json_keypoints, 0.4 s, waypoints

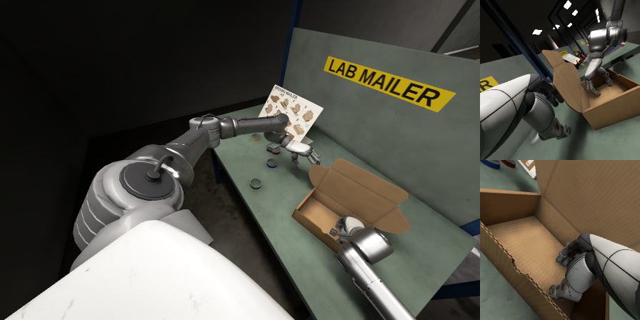R 576 -76 868, 0 0 -100, 98 21 0, 51, tips 13 17 134, 25 84 135, 7 84 135, -11 84 131. L 691 170 998, 9 -52 -85, -13 84 -53, 49, tips 13 -18 134, 25 -83 136, 7 -83 135, -12 -85 132. Base. Camera 111 57 1566, 51 48 -72, 69 -73 0
{"right": {"points": [575.9, -76.1, 988.3, 541.7, -83.3, 868.2, 610.8, -68.7, 868.4], "thumb": [13.2, 17.4, 133.8], "index": [24.9, 84.0, 135.1], "middle": [6.7, 84.4, 135.0], "ring": [-10.9, 84.2, 131.2]}, "left": {"points": [680.2, 232.6, 1100.1, 686.0, 199.0, 980.0, 695.2, 141.1, 1016.4], "thumb": [13.2, -18.2, 134.3], "index": [24.5, -83.4, 135.6], "middle": [6.5, -83.5, 135.4], "ring": [-11.6, -84.6, 131.7]}, "base": [0.0, 0.0, 0.000]}

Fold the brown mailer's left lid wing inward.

{"right": {"points": [574.1, -76.3, 977.1, 547.7, -81.9, 857.0, 601.3, -70.7, 857.2], "thumb": [14.1, 28.9, 132.7], "index": [24.8, 78.7, 135.0], "middle": [6.4, 81.0, 134.8], "ring": [-10.9, 84.1, 131.2]}, "left": {"points": [648.9, 217.9, 1097.7, 647.9, 183.1, 977.8, 646.3, 124.9, 1014.5], "thumb": [12.9, -18.2, 134.3], "middle": [6.5, -83.4, 135.3], "ring": [-11.6, -84.7, 131.7]}, "base": [0.1, 0.0, 0.000]}
